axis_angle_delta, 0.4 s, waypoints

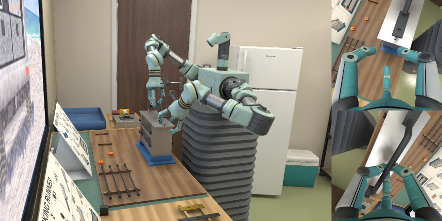R 403 4 280, -2 15 -99, 100 -2 -2, 0, tips 0 -7 145, 5 2 146, -5 2 145. L 403 219 240, 22 -62 -75, -69 -64 33, 56, tips 0 36 146, 31 -18 146, -31 -18 147. Base. Camera 831 1426 611, -31 -92 -23, -95 31 4

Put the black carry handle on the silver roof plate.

right position: -0.1 -0.1 -0.8; rotation: -0.78 -0.15 -0.61 1.0; gripper: 3.5; thumb: 0.0 2.4 -1.7; index: -3.2 -1.8 -3.0; middle: 3.0 -1.7 -2.8
left position: 0.0 0.0 0.0; rotation: -0.52 -0.50 -0.70 0.1; gripper: 5.7; thumb: 0.0 0.0 0.0; index: 0.0 0.0 0.0; middle: 0.0 0.0 0.0
base: 0.0 0.0 0.0
